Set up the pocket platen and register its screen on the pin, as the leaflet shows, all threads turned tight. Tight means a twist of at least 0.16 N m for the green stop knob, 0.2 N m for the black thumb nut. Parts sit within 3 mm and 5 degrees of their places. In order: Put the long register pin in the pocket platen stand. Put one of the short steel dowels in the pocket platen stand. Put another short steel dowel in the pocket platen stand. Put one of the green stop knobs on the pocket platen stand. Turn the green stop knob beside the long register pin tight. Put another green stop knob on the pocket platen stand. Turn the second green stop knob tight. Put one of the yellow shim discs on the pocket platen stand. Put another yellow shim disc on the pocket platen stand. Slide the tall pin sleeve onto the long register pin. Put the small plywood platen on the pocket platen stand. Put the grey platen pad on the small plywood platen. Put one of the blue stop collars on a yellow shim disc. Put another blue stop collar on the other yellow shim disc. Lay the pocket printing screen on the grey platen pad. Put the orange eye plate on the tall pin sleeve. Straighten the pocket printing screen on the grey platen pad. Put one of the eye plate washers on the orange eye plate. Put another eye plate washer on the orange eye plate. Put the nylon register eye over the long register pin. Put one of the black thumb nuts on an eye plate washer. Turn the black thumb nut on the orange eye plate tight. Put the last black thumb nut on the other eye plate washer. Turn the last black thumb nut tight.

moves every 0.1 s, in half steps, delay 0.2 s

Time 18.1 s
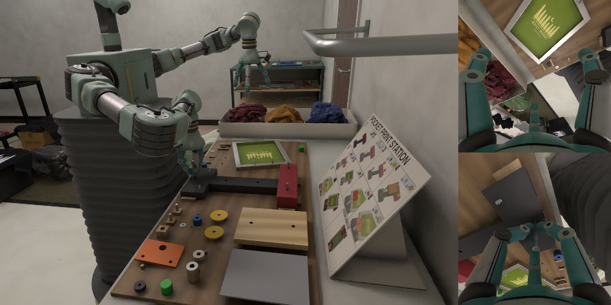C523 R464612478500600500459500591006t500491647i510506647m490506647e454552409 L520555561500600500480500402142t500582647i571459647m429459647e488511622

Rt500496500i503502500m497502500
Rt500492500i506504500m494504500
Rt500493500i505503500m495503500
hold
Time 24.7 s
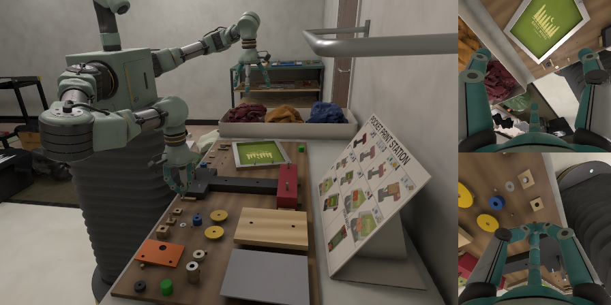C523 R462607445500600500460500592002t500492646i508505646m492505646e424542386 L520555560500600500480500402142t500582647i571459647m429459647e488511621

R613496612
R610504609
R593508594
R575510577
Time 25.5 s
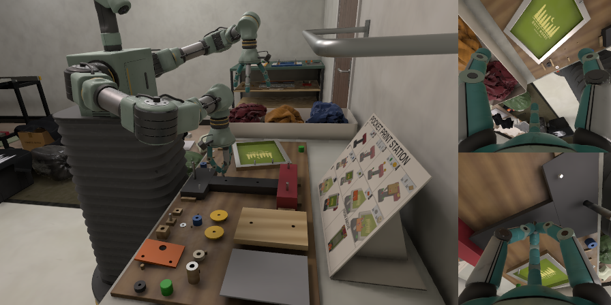C523 R490607471500600500460500592002t500492646i508505646m492505646e457545410 L520555561500600500480500402142t500582647i571459647m429459647e488511622

hold
hold
hold
hold
hold
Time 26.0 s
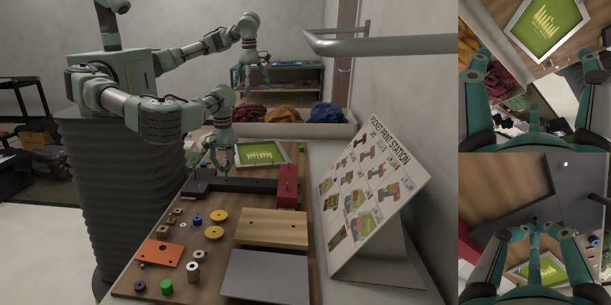C523 R491608473500600500460500592002t500492646i508505646m492505646e458545411 L520555561500600500480500402142t500582647i571459647m429459647e488511622

R497498497
hold
hold
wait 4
Ri482491488m518491488
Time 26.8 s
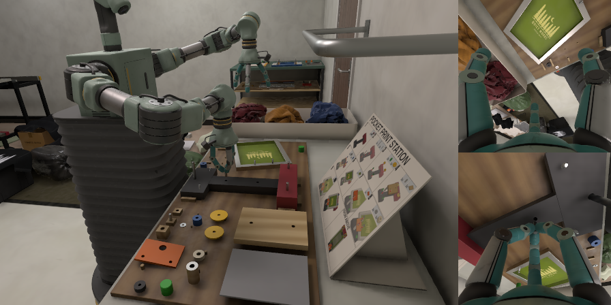C523 R491608472500600500460500592002t500492646i508505646m492505646e457545411 L520555561500600500480500402142t500582647i571459647m429459647e488511622

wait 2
R496504499
R494510500
R494518500
R496522501
R496522501
R498516501
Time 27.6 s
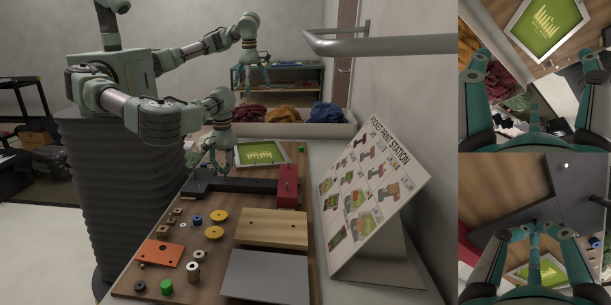C523 R491610472500600500460500592002t500492646i508505646m492505646e457547411 L520555561500600500480500402142t500582647i571459647m429459647e488511622

R498510501
hold
hold
R497498499
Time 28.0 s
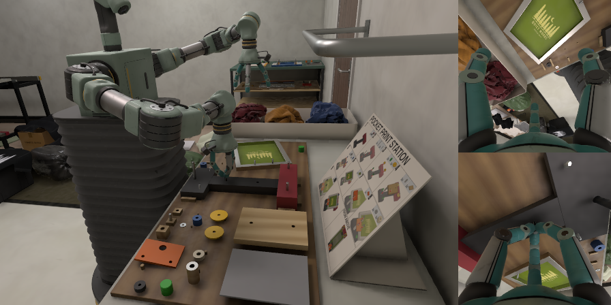C523 R491613472500600500460500592002t500492646i508505646m492505646e457548411 L520555561500600500480500402142t500582647i571459647m429459647e488511622

hold
hold
R497506499
R497514499
R497518499
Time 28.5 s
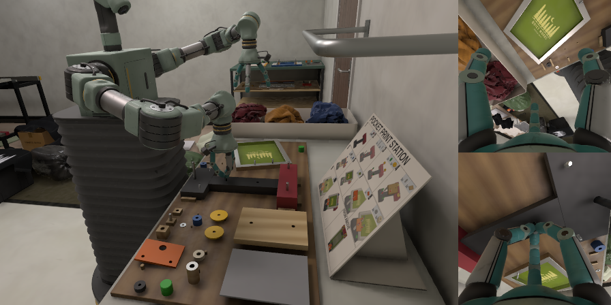C523 R491613472500600500460500592002t500492646i508505646m492505646e457548411 L520555561500600500480500402142t500582647i571459647m429459647e488511622

R498516501t500509495i486493491m514493491
R498510501t500503499i495498498m505498498
R498504501500498500500t500499500i501500500m499500500
Rt500498500i502501500m498501500
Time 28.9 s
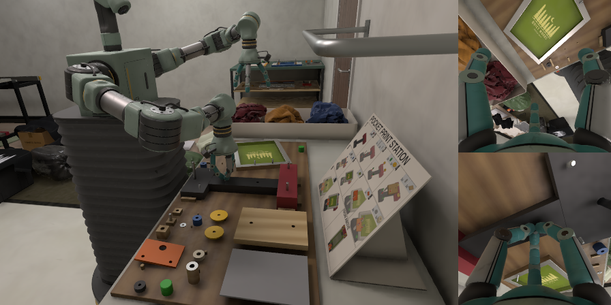C523 R491615472500600500460500592002t500492646i509505646m491505646e457550411 L520555561500600500480500402142t500582647i571459647m429459647e488511622

Rt500497499i503502499m498502499
Rt500496500i503502500m497502500
Rt500492500i506504500m494504500
hold
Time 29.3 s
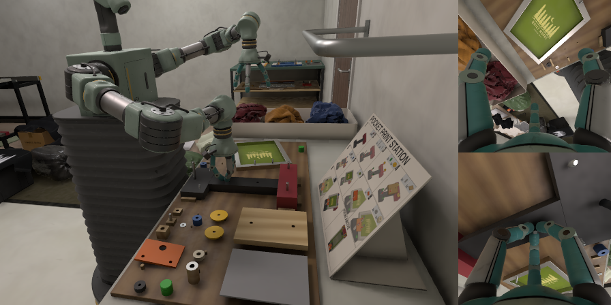C523 R491616472500600500459500591008t500489646i511506646m489506646e457550411 L520555561500600500480500402142t500582647i571459647m429459647e488511622

hold
R497490499
R495482498
R490468491t500499500
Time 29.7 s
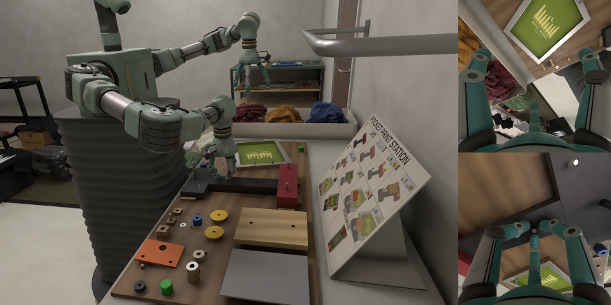C523 R491616472500600500459500591021t500482646i516510646m484509646e457550411 L520555561500600500480500402142t500582647i571459647m429459647e488511622

R483456483t500498500i501500500m499501500
R467450463
R449450442
R430460419
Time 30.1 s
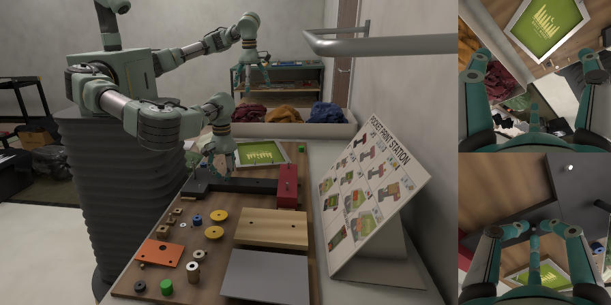C523 R490611471500600500459500591023t500480646i517510646m483510647e455547409 L520555561500600500480500402142t500582647i571459647m429459647e488511622

R416472403e406470415
R406484392
R404492386
R402500387
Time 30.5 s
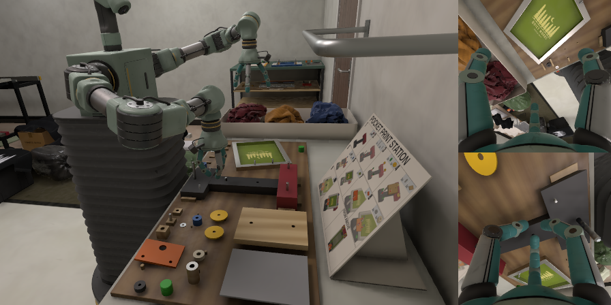C523 R480606459500600500459500591024t500480646i517510647m482510647e442542396 L520555561500600500480500402142t500582647i571459647m429459647e488511622

R402508389
R406514392
R412516398500502500500
R424516413
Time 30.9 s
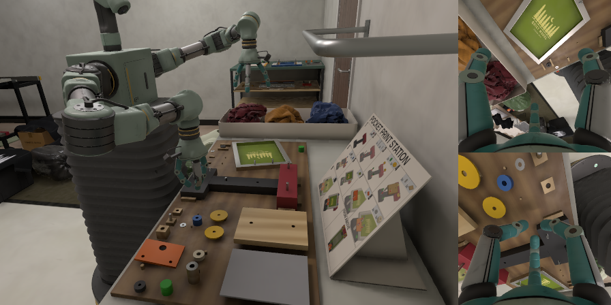C523 R465606441500600500459500591024t500480646i517510647m482510647e419540384 L520555560500600500480500402142t500582647i571459647m429459647e488511622

R437514431
R455510452
R472508470
hold
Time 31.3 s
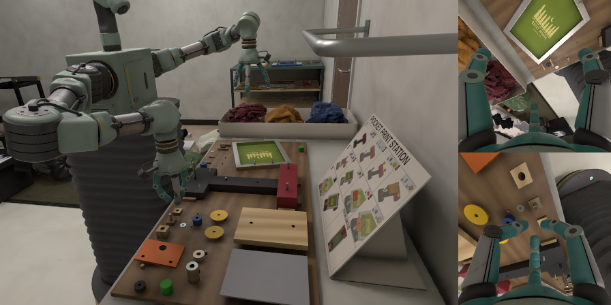C523 R454609428501600500460500592024t500480646i517510647m482510647e401539380 L520555560500600500480500402142t500582647i571459647m429459647e488511622

hold
hold
hold
hold
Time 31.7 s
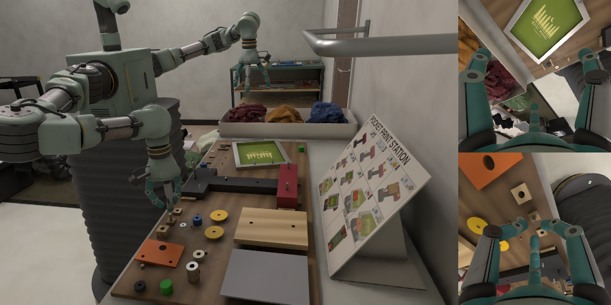C523 R451610425500600500460500592024t500480646i517510647m482510647e399538379 L520555560500600500480500402142t500582647i571459647m429459647e488511621

hold
hold
R499496503
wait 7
R498504501
R498510501
R498524501
R498534501
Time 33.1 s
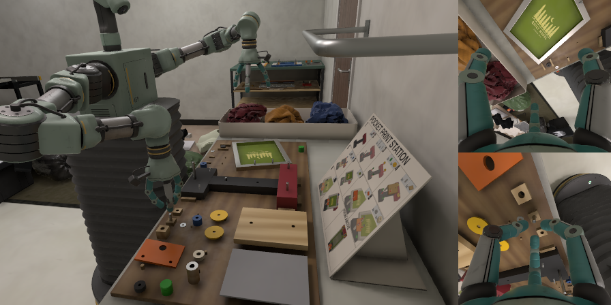C523 R451610425500600500460500592024t500480646i517510647m482510647e399539379 L520555560500600500480500402142t500582647i571459647m429459647e488511621

R498538501
R498536501498498501500t500503500i496498500m503498500
R498528501t500504500m504497500
R498518501t500504500i496498500m504497500
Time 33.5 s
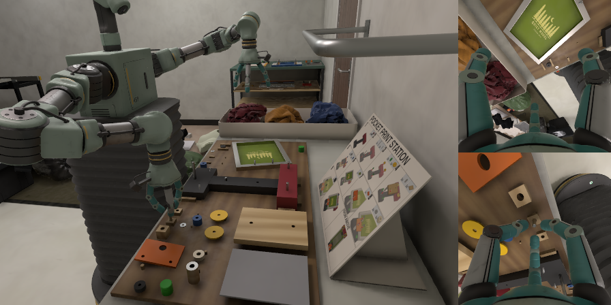C523 R451615425500600500460500592024t500480646i517510647m482510647e399541380 L520555560500600500480500402142t500582647i571459647m429459647e488511621

R498508501500500500500t500504500i495498500m504497500
Rt500504500i496498500m505498500
Rt500504500i495497500m505498500
Rt500504500i495497500m505497500
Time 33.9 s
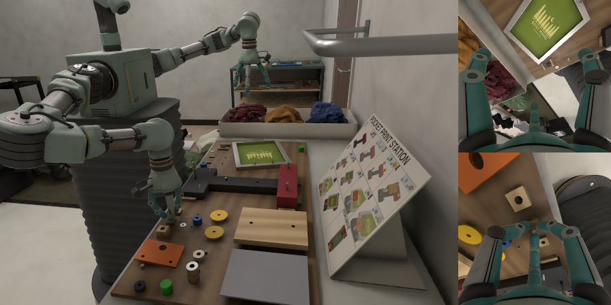C523 R451619425500600500459500591013t500485646i512507647m487507647e400542380 L520555560500600500480500402142t500582647i571459647m429459647e488511621

Rt500504501i495497500m505497500
Rt500501500i499499499m501499499
Rt500505497i493496495m507496495
Rt500510493i486492490m514492490
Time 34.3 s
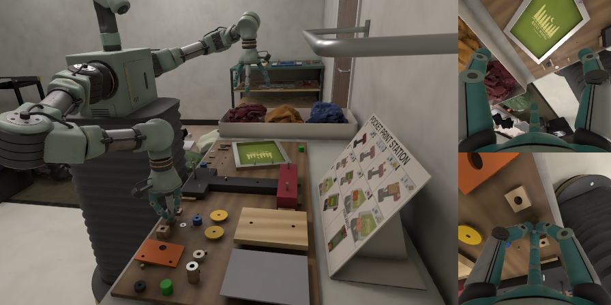C523 R451619425500600500459500591005t500489647i508505648m491505648e400542380 L520555560500600500480500402142t500582647i571459647m429459647e488511621

Rt500513492i482490488m518490488
Ri484490489m517490489
hold
R499492503
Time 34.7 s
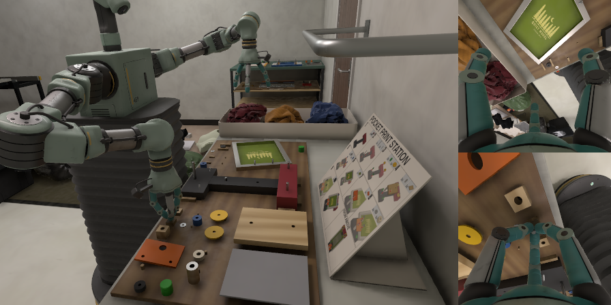C523 R451619425500600500459500591002t500490646i507504646m492505646e400542380 L520555560500600500480500402142t500582647i571459647m429459647e488511621

R499486503
R501470504
R506454506
R525440516
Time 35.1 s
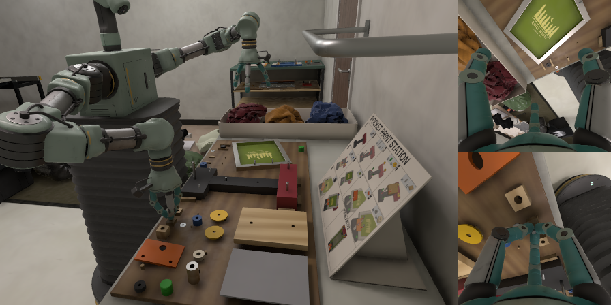C523 R451617425500600500459500591002t500490646i507504646m493505646e400541380 L520555560500600500480500402142t500582647i571459647m429459647e488511621

R545434531e560482508
R576438551
R603448567
R622462579
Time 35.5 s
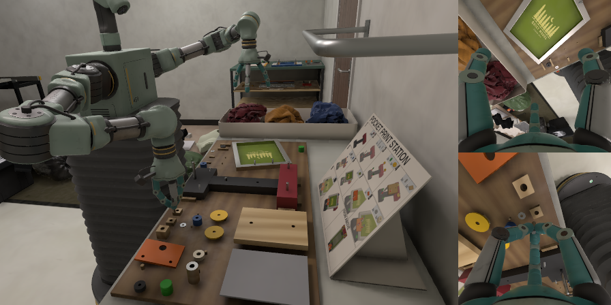C523 R457608428500600500459500591002t500490646i507504646m493505646e407539381 L520555560500600500480500402142t500582647i571459647m429459647e488511621

R634474588
R640484592
R640490594
R642498593
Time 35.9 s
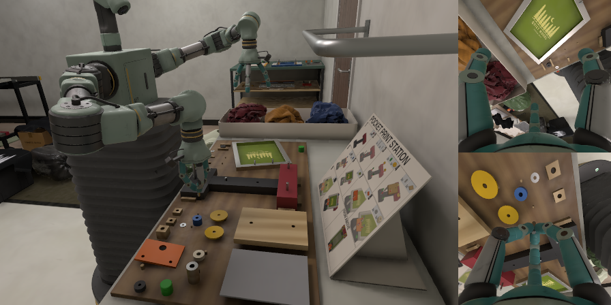C523 R477604441499600500459500591002t500490646i507504646m493505646e430539389 L520555560500600500480500402142t500582647i571459647m429459647e488511621

R640504594
R637512591
R629516585
R612518574
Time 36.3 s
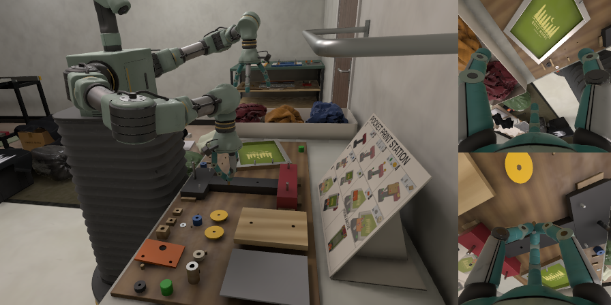C523 R499604455499600500459500591002t500490646i507504646m493505646e451541404 L520555561500600500480500402142t500582647i571459647m429459647e488511622

R589516559
R562512542
R539508526
hold
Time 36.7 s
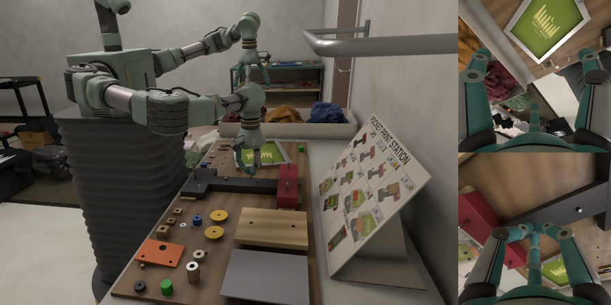C523 R515607465499600500459500591002t500490646i507504646m493505646e463542418 L520555561500600500480500402142t500582647i571459647m429459647e488511622

Rt500513493i485491490m515489489
hold
hold
hold
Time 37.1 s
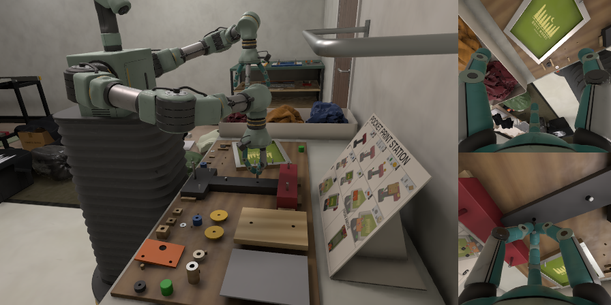C523 R518608467500600500459500591002t500490646i507504646m492504646e465543420 L520555561500600500480500402142t500582647i571459647m429459647e488511622

hold
hold
hold
R497496497
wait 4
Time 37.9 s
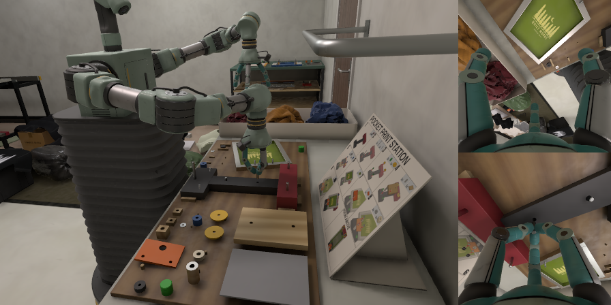C523 R518608467500600500459500591002t500490646i507504646m492504646e465542420 L520555561500600500480500402142t500582647i571459647m429459647e488511622

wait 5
R498504501
R498510501
R498518501
R498522501
R498522501
R498516501
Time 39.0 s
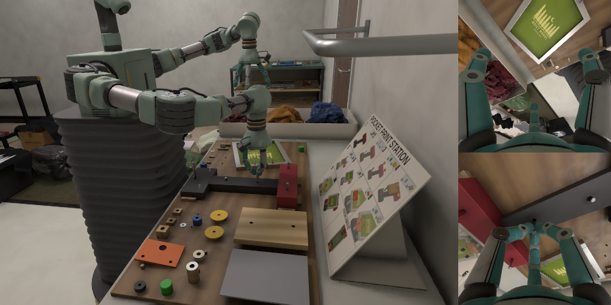C523 R518610467500600500459500591002t500490646i507504646m492504646e465544421 L520555561500600500480500402142t500582647i571459647m429459647e488511622

R498510501
hold
R497500499
hold
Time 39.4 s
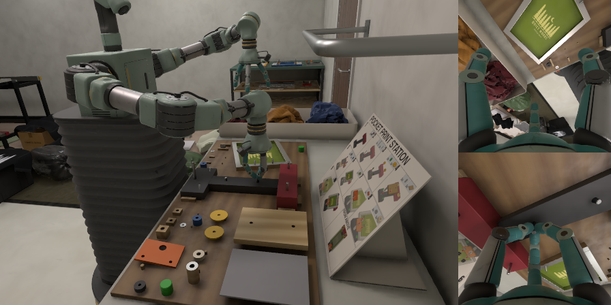C523 R518613467500600500459500591002t500490646i507504646m492504646e465546421 L520555561500600500480500402142t500582647i571459647m429459647e488511622

hold
R497506499
R498512501
R498518501
R498516501t500510494i489493493m512492492
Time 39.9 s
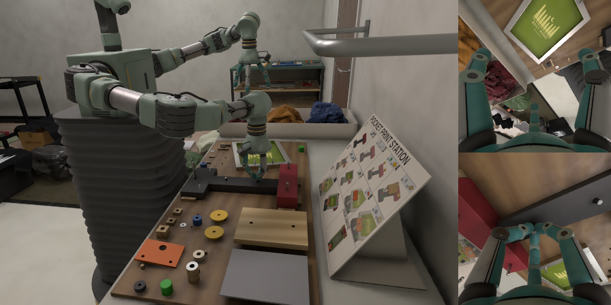C523 R518613467500600500459500591002t500490646i507504646m492504646e465546421 L520555561500600500480500402142t500582647i571459647m429459647e488511622

Rt500503498i496498498m504497498
R497504499500498500500t500499500i501500500m499500500
Rt500498500i502501500m498501500
Rt500497500i503502500m497502500
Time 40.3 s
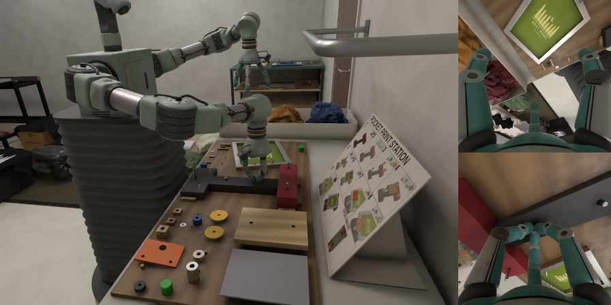C523 R518616467500600500459500591004t500489646i508504646m492505646e465548421 L520555561500600500480500402142t500582647i571459647m429459647e488511622

Rt500496500i503502500m496502500
Rt500494500i507504500m492504500
R498498501t500496500m492505500
Rt500498501m494504501
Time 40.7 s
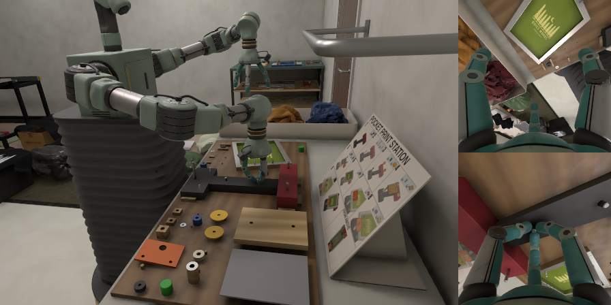C523 R518616467500600500458500591011t500484646i511506646m489506646e465548421 L520555561500600500480500402142t500582647i571459647m429459647e488511622

Rm498501501
R497490499t500499501m500500501
R497482497500498500500
R491466488500492500500
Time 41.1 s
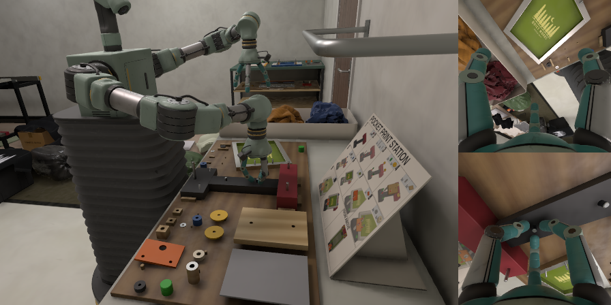C523 R518616467500600500458500591022t500482647i516509646m483510646e465547421 L520555561500600500480500402142t500582647i571459647m429459647e488511622

R485452476500482500500t500496500i504502501m497502500
R470442451500464500500t500490500i509505501m492505500
R454440425500446500500
R440448398500426500500
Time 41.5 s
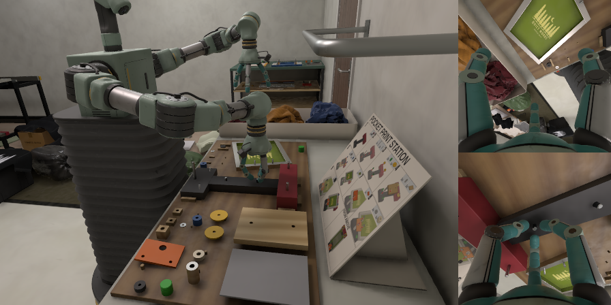C523 R517611465500600499454500589026t500479647i518510647m482511647e463543418 L520555561500600500480500402142t500582647i571459647m429459647e488511622

R429456381500412500500
R423464368500404500500
R420468365501400502500
R419474363501398502500
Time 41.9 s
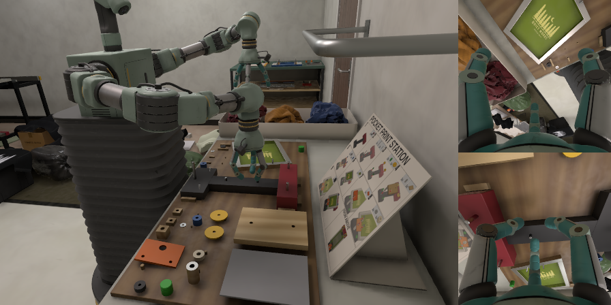C523 R508604450500600499424501565042t500471647i525514647m475515647e452535404 L520555561500600500480500402142t500582647i571459647m429459647e488511622

R419478363501396502500
R416480362500396500500
R416484362500396500500
R416488362500398500500
